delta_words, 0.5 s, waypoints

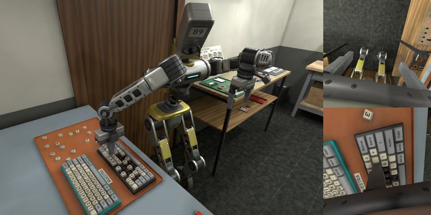R -193 570 642, 0 100 0, 74 0 67, 0. L 358 376 768, 0 100 0, -82 0 -57, 110. Base. Camera 619, 2 47 88, 100 -4 0

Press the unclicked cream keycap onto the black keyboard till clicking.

R down 16 L right 0 B500500500
